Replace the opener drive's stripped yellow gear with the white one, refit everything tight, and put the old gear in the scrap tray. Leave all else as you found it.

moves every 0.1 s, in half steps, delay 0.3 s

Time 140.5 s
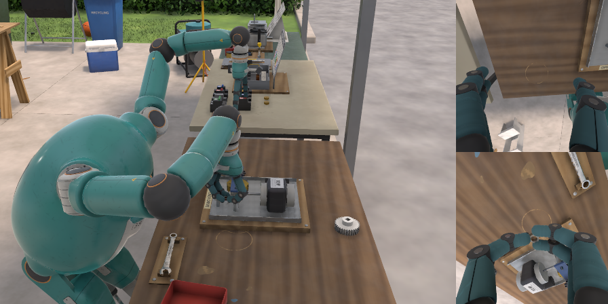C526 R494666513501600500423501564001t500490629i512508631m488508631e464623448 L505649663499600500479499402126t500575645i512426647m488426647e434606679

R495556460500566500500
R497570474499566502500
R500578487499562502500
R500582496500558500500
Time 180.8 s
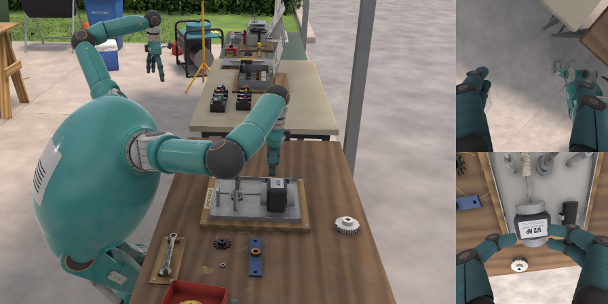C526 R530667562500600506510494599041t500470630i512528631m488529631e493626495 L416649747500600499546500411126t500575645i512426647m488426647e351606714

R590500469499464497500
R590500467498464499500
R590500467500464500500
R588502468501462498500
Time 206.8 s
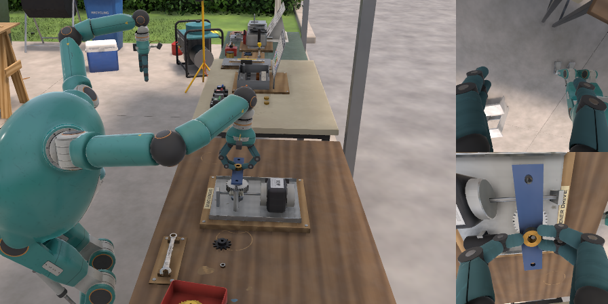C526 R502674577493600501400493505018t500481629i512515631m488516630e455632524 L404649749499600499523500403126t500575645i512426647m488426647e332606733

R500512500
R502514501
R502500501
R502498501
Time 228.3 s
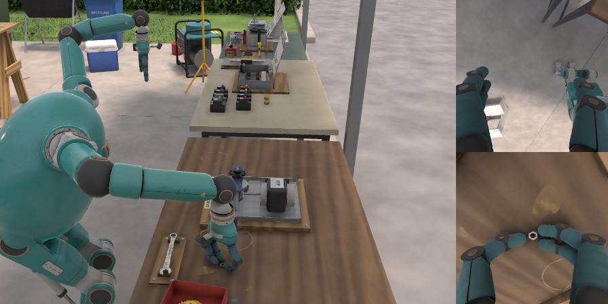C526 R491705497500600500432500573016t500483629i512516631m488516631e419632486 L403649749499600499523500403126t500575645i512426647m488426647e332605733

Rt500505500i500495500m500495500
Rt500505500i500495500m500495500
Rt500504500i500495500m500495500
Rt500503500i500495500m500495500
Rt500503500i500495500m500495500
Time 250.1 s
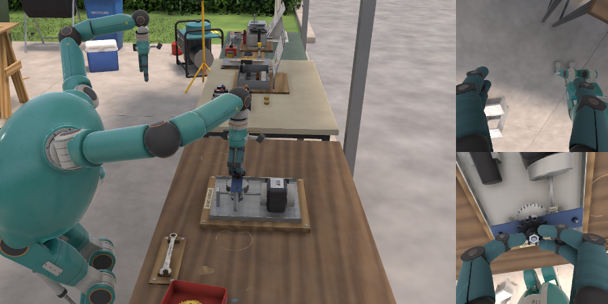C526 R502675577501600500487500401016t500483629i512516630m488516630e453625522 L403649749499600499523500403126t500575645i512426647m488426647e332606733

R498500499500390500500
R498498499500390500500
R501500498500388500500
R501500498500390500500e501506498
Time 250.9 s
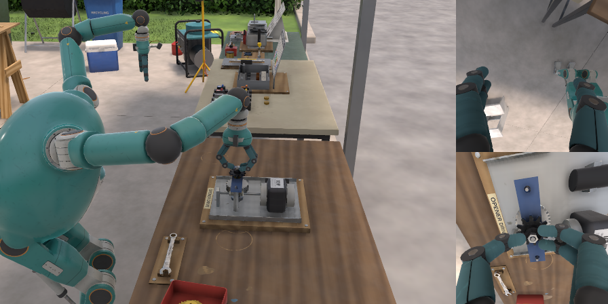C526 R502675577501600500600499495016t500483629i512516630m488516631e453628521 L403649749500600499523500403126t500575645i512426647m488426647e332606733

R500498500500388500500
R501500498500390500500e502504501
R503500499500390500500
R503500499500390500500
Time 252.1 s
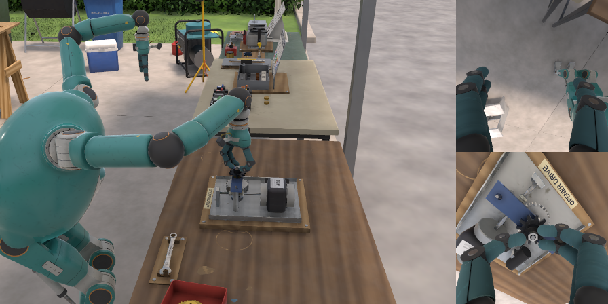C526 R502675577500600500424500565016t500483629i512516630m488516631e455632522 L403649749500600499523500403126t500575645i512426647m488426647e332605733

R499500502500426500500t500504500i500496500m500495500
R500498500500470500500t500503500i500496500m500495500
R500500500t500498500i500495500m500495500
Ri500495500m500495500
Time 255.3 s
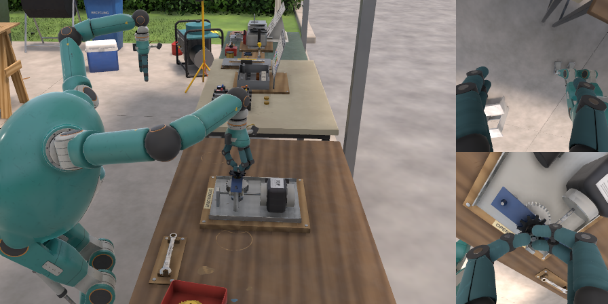C526 R502675577501600500558500419001t500489629i512508630m488507630e453627521 L403649749500600499523500403126t500575645i512426647m488426647e332606733

R503500499498592499500t500498500i500501500m500501500
R503502499498550499500t500497500i500503500m500502500
R502502501500516500500t500496499i500504499m500504499
Rt500494500i500506500m500507500
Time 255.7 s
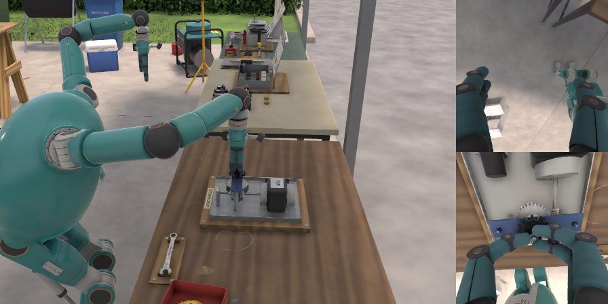C526 R502675577500600500480500402001t500490629i512509631m488508631e453625522 L403649749500600499523500403126t500575645i512426647m488426647e332606733

Rt500496500i500507500m500508500
Rt500498501i500505500
Ri500502500m500502500
R498500499500470500500
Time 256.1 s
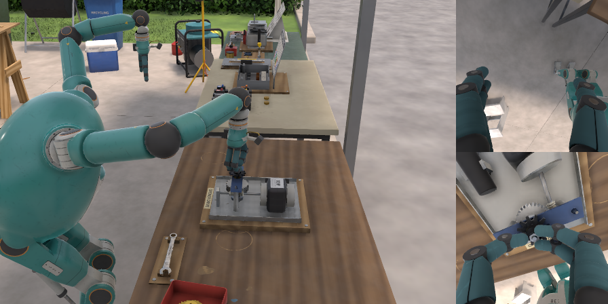C526 R502675578501600500458500409010t500485629i512512630m488512630e453625522 L403649749499600499523500403126t500575645i512426647m488426647e332606733

R498500499500422500500i500499500m500499500e499502497
R498500499500390500500
R498498499500382500500
R498500499500380500500e501504498
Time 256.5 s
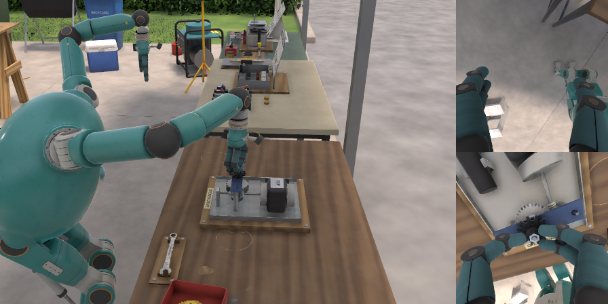C526 R502675578501600500466500406017t500483630i512517630m488517631e453625522 L403649749500600499523500403126t500575645i512426647m488426647e332606733

R498500499500382500500
R498498499500382500500
R499500497500380500500e501506498
R501502498500380500500
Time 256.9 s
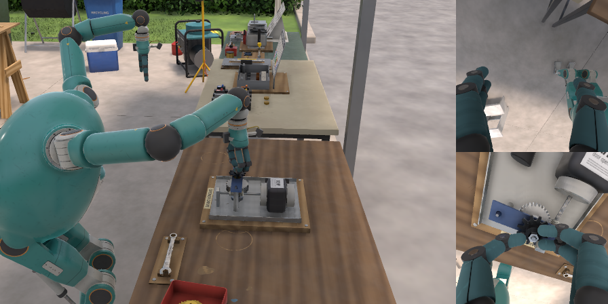C526 R502675577501600500549500413016t500483630i512516630m488516631e453626521 L403649749500600499523500403126t500575645i512426647m488426647e332606733

R501500498500382500500
R501500498499382502500e500502500
R501500498500382500500
R500498500502380501500
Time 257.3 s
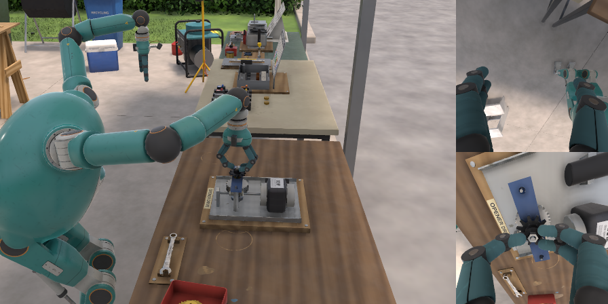C526 R502675577501600500599499483016t500483630i512516630m488516631e453628521 L403649749499600499523500403126t500575645i512426647m488426647e332606733

R501500498500380500500
R503500499500380500500
R502500501500380500500e503502504
R502500501500380500500
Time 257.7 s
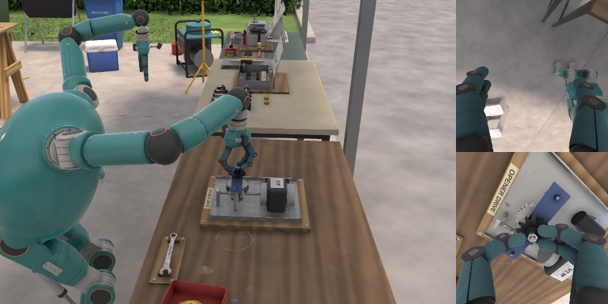C526 R502675577500600501575500566016t500483630i512516630m488516631e453629521 L403649749500600499523500403126t500575645i512426647m488426647e332606733

R502500501500382500500
R502502501500382500500
R502500501500382500500e501500503
R502500501500380500500
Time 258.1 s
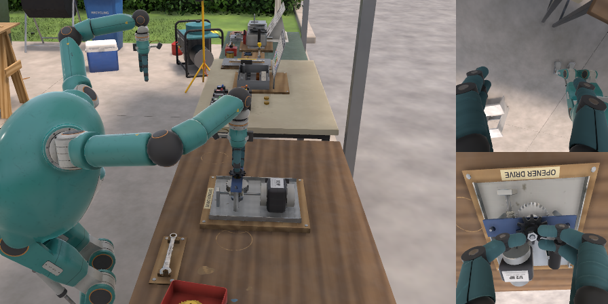C526 R502674577500600500495500600016t500483630i512516630m488516631e454631521 L403649749500600499523500403126t500575645i512426647m488426647e332605733

R500498500500380500500t500501500m500499500
R499500502500382500500t500505500i500496500m500495500
R501500503500382500500e503504504
R502500501500412500500t500504500i500495500m500495500
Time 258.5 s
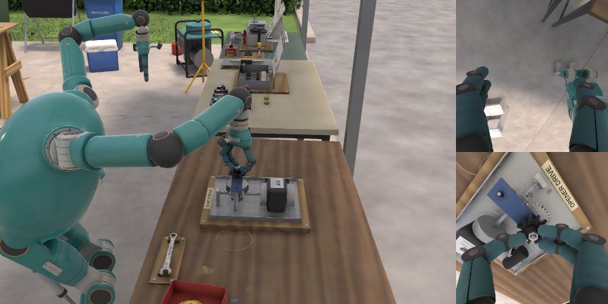C526 R503675577500600500419500559016t500483630i512516630m488516631e455632522 L403649749499600499523500403126t500575645i512426647m488426647e332606733

R500500500500460500500t500504500i500495500m500495500
R500500500500490500500i500495500m500495500
Rt500499500i500495500m500495500
Rt500499500i500499500m500497500
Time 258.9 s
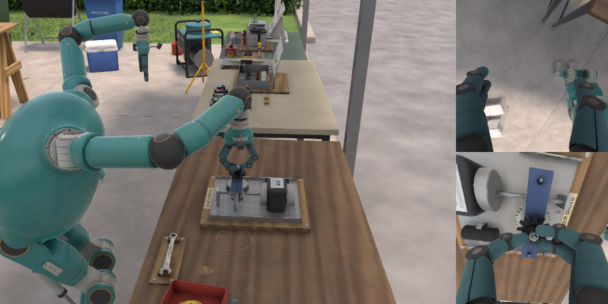C526 R503675577500600499401500483007t500488630i512512630m488512631e455633522 L403649749500600499523500403126t500575645i512426647m488426647e332606733

Rt500502498i500499498m500499498
R500502500500512500500t500505497i500498498m500498498
R500502500500554500500t500506496i500496497m500497497
R501500498500596500500t500504497i500496498e498494499
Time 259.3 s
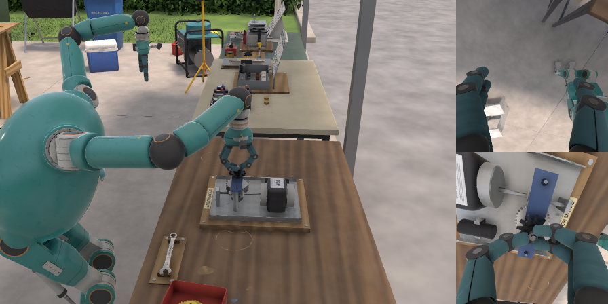C526 R502674577500600499402500479004t500488630i512509631m488508631e455633522 L403649749500600499523500403126t500575645i512426647m488426647e332606733

R500500500500616500500t500504498m500495498
R500500500500620500500
R498500499500618500500e498490499
R498500499500618500500
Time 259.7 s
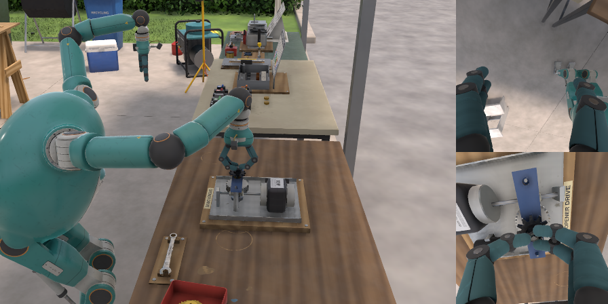C526 R502675577500600500404500527002t500490629i512510630m488509630e455633522 L403649749499600499523500403126t500575645i512426647m488426647e332606733

R497500501500618500500
R499500502500620500500e498494499
R499500502500620500500
R499500502498618499500
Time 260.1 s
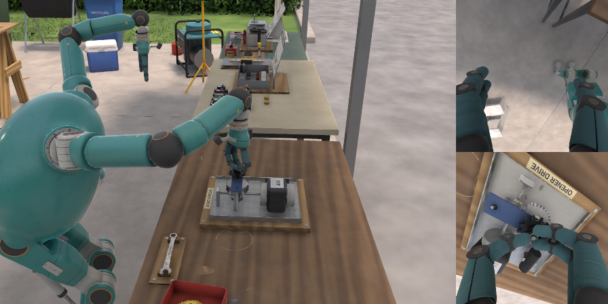C526 R502675576500600500461500592002t500489629i512509630m488508631e454631521 L403649749500600499523500403126t500575645i512426647m488426647e332606733

R499500502500618500500e496490498
R498500504500620500500
R498500504500620500500
R500500504500618500500e499494502
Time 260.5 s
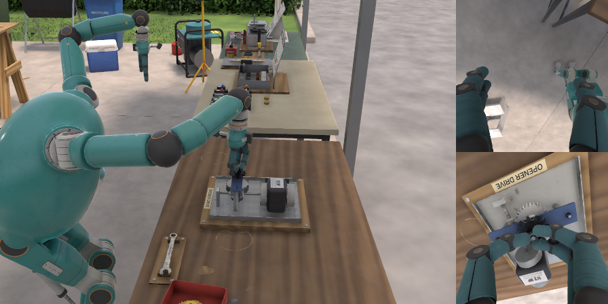C526 R502675576500600500547500588002t500489629i512509630m488507631e454631521 L403649749500600499523500403126t500575645i512426647m488426647e332606733

R500500504500618500500
R500500504500618500500e497490501
R503500504500620500500
R503500504500620500500
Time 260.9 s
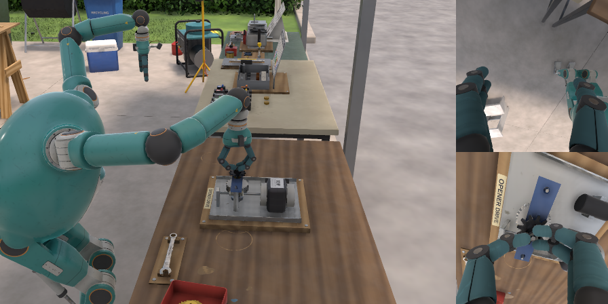C526 R501675577500600501598500519002t500489629i512509630m488507631e453629521 L403649749499600499523500403126t500575645i512426647m488426647e332606733

R503500504500620500500e500492504
R504500502500620500500
R504500502498618499500
R504500502498618499500t500503499i500498499m500497498e499488506
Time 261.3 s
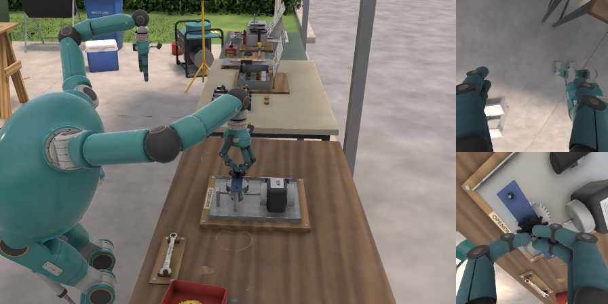C526 R501675577501600501576500435001t500489629i512509630m488507631e453628521 L403649749500600499523500403126t500575645i512426647m488426647e332606733

R504500502500620500500t500501500i500499500m500499500
R503500499500610500500t500499500i500501500m500501500
R503500499500566500500t500497500i500502500m500502500
Rt500496500i500504500m500503500
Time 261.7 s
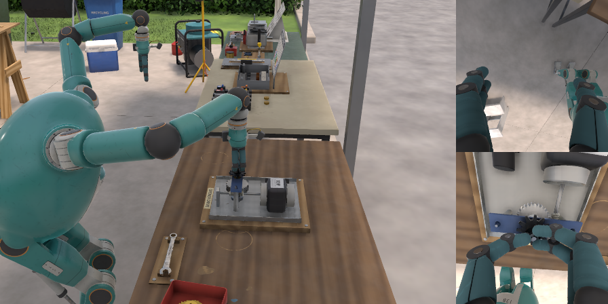C526 R502675577501600500498500400002t500490629i512509630m488508631e453626522 L403649749500600499523500403126t500575645i512426647m488426647e332606733

Rt500495500i500505500m500505499
Ri500506500m500507499
Ri500504500m500507499
Rm500503500
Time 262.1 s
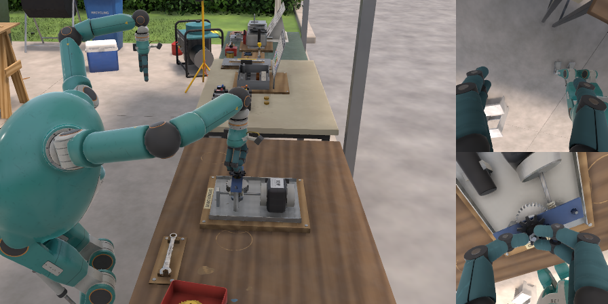C526 R502675577501600500458500409008t500486629i512511630m488511631e453625522 L403649749500600499523500403126t500575645i512426647m488426647e332606733

R497500501500474500500
R497500501500426500500e500498500
R498500499500394500500
R498500499500384500500
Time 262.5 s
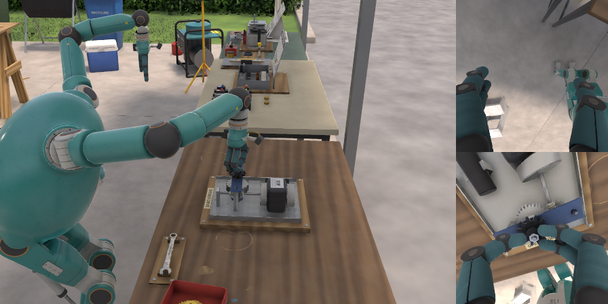C526 R502675577501600500461500408016t500483629i512516630m488517630e453625522 L403649749500600499523500403126t500575645i512426647m488426647e332606733

R498500499499382502500
R498500499500380500500e503508499
R498500499502380501500
R499500497500382500500e499502497
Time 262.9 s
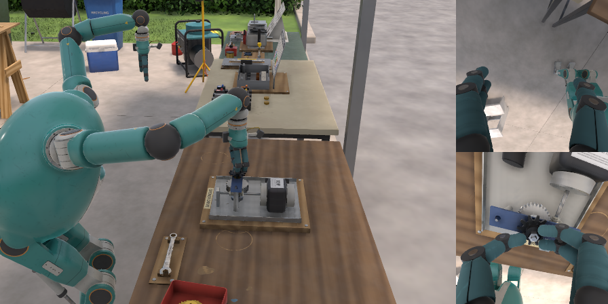C526 R502675577501600500536500407016t500483629i512516630m488516631e453626521 L403649749500600499523500403126t500575645i512426647m488426647e332606733

R501500498500380500500
R501498498500380500500
R501500498500380500500
R501500498500380500500e502504501
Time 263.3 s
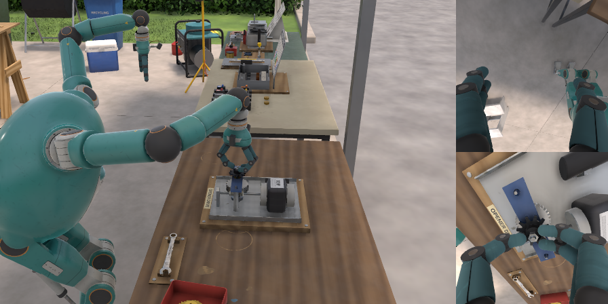C526 R502675577501600500595499470016t500483629i512516630m488516631e453627521 L403649749499600499523500403126t500575645i512426647m488426647e332606733

R501500498500382500500
R501498498500382500500
R501502498499382502500e502508501
R502502501500382500500
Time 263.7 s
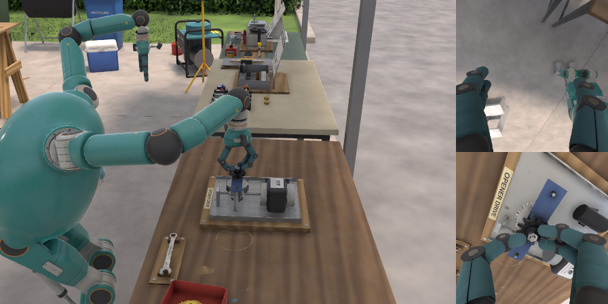C526 R502675577500600500583500556016t500483629i512516630m488516631e453629521 L403649749499600499523500403126t500575645i512426647m488426647e332606733

R502500501500380500500
R502500501500380500500e503502504
R502500501500380500500
R502498501500382500500
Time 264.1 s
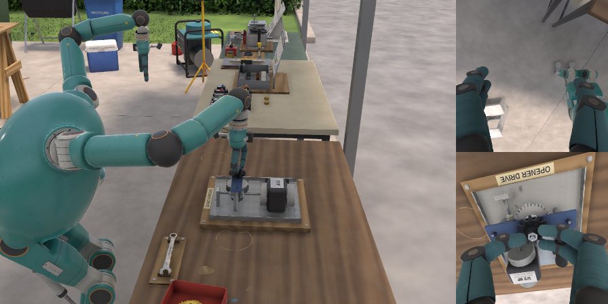C526 R502675577500600500509500600016t500483629i512516630m488516631e454631521 L403649749500600499523500403126t500575645i512426647m488426647e332606733

R502500501499382502500
R501500503500382500500e501500503
R501500503500380500500t500505500i500495500m500495500
R500498500500380500500
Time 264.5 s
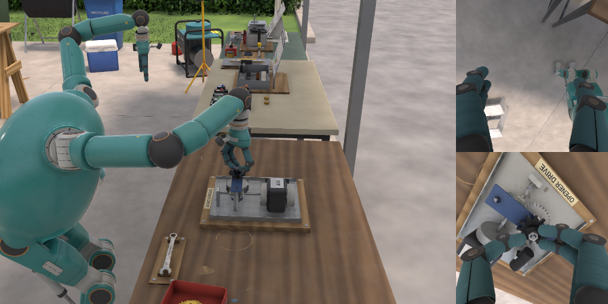C526 R502675577500600500428500570016t500483629i512516630m488516631e454632521 L403649749500600499523500403126t500575645i512426647m488426647e332605733

R500500500500408500500t500505500m500495500
R500500500500456500500t500503500i500495500m500495500
Rt500503500i500495500m500495500
Rt500500501i500495500m500495500
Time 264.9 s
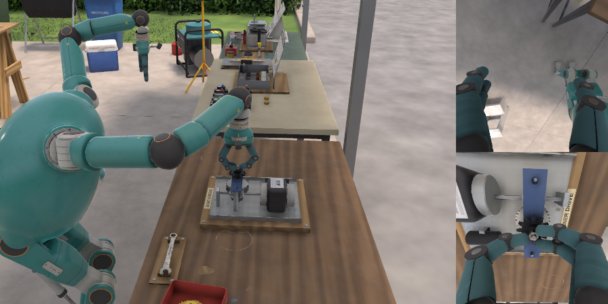C526 R503674577500600499401500490008t500487629i512512630m488513631e455633522 L403649749499600499523500403126t500575645i512426647m488426647e332606733

Rt500498500i500495500m500495500
R500502500500526500500t500500499i500499499m500499499
R502502501500574500500t500503498i500498498m500498498e496490498
R503502499500608500500t500506497i500498498m500497497
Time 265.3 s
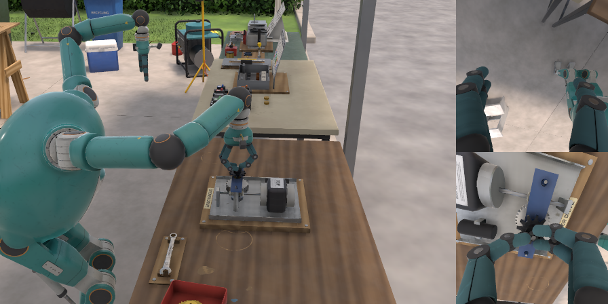C526 R502674577500600499402500479003t500489630i512509631m488509631e455634522 L403649749500600499523500403126t500575645i512426647m488426647e332606733

R500502500500618500500i500497498
R500502500500620500500i500496498m500495497
R500502500500620500500e498494499
R500502500500618500500
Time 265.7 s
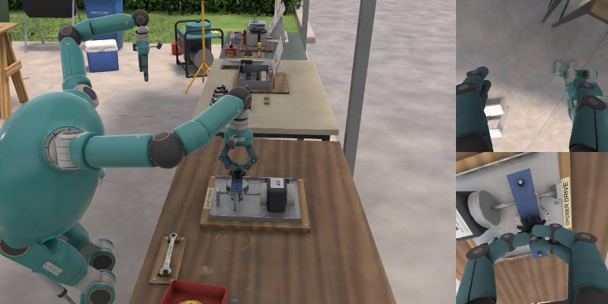C526 R502674577500600500407500536002t500489629i512508631m488509631e455632522 L403649749500600499523500403126t500575645i512426647m488426647e332605733

R499502502500618500500
R499502502500620500500e498492499
R499502502500620500500
R499502502498618499500
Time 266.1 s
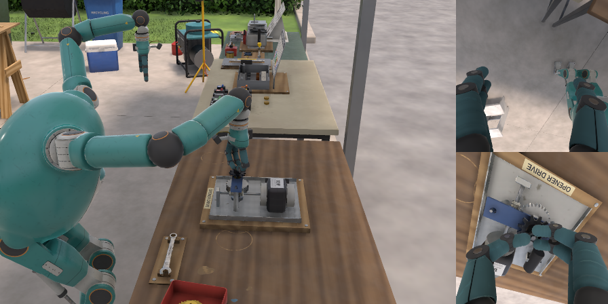C526 R502674576499600500469500595002t500489629i512508631m488509631e454632521 L403649749499600499523500403126t500575645i512426647m488426647e332606733

R499502502500618500500e498492499
R499502502500620500500
R500502504500618500500
R500502504500618500500e497490501
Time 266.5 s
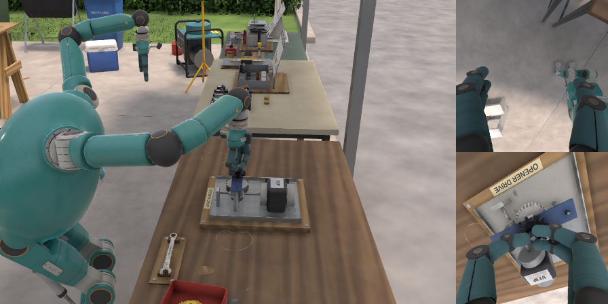C526 R502675576500600500555500583002t500489629i512508631m488508631e454630521 L403649749500600499523500403126t500575645i512426647m488426647e332606733

R500502504500618500500
R501502503500620500500
R501502503500620500500
R503502504500620500500e500492504
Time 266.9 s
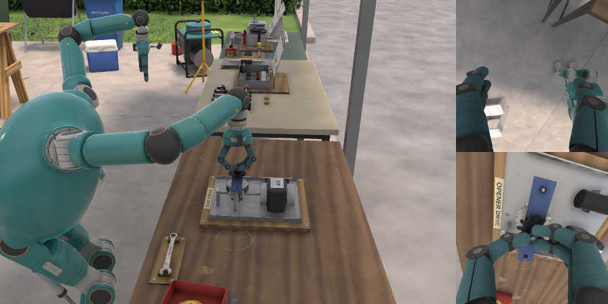C526 R501675577500600501600500510002t500489629i512508631m488508631e453628521 L403649749499600499523500403126t500575645i512426647m488426647e332606733

R503502504500618500500
R503502504500618500500
R503502504500620500500e499486506
R504502502500620500500t500502499i500498499m500497499
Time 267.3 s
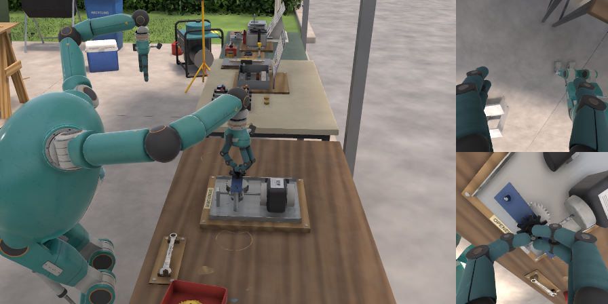C526 R502675577501600500570500428002t500489629i512508631m488508631e453627521 L403649749500600499523500403126t500575645i512426647m488426647e332606733

R504502502500620500500t500499500i500499500m500499500
R502502501499592502500t500498500i500501500m500501500
R502502501500544500500t500497500i500503500m500503500
R502502501500512500500t500496500i500505500m500504499
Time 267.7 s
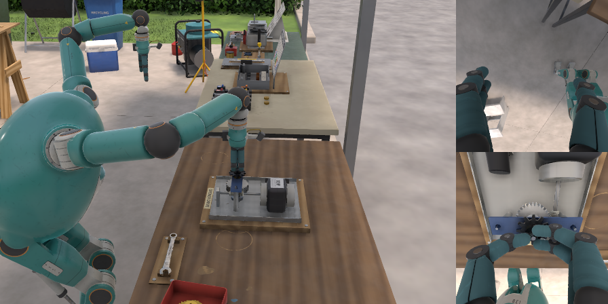C526 R502675577501600500488500401002t500489629i512508631m488509631e452625522 L403649749500600499523500403126t500575645i512426647m488426647e332606733

Rt500496500i500508500m500506499
Ri500508500m500506499
Ri500504500m500503500
R498500499500492500500
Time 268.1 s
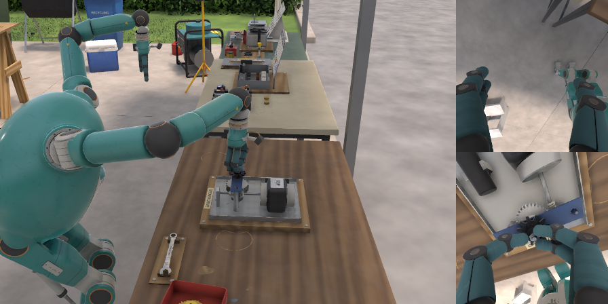C526 R502675577500600500458500409009t500486629i512511630m488512631e453625522 L403649749500600499523500403126t500575645i512426647m488426647e332606733

R498500499500456500500
R498500499500416500500e501504498
R500500500500398500500
R500498500500396500500t500499501
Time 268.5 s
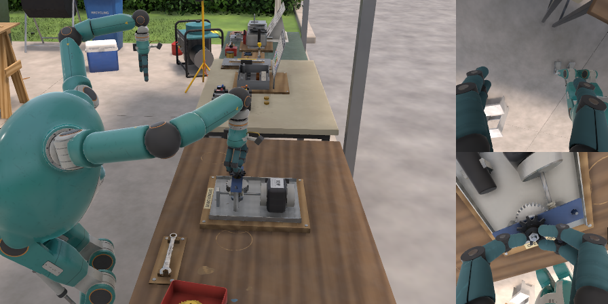C526 R502675577500600500464500407016t500484629i512517630m488516630e453625522 L403649749500600499523500403126t500575645i512426647m488426647e332606733

R498500499500396500500e499502497
R498500499500396500500
R498498499500394500500
R498500499502394501500
